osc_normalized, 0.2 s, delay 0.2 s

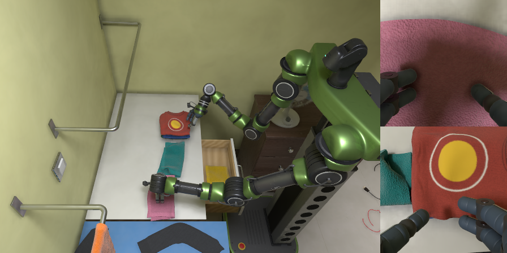R 515 -387 902, 47 0 -88, 0 -100 0, 32, tips 0 -25 145, 12 24 146, -12 24 146. L 673 43 803, 0 0 -100, -1 -100 0, 60, tips 0 39 145, 12 -38 146, -12 -38 146. Base. Camera 596 730 2075, -5 -68 -73, -100 3 5

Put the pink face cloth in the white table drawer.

[0.000, 0.000, 0.000, 0.000, 0.000, 0.000, 0.49, 0.000, 0.000, 0.000, 0.000, 0.000, 0.000, 0.000, 0.000, 0.000, -0.004, 0.001, -0.005, 0.000, 0.000, 0.000, 0.09, 0.000, -0.017, -0.006, 0.000, 0.017, 0.000, 0.000, 0.018, -0.001, 0.000, 0.000, 0.000]
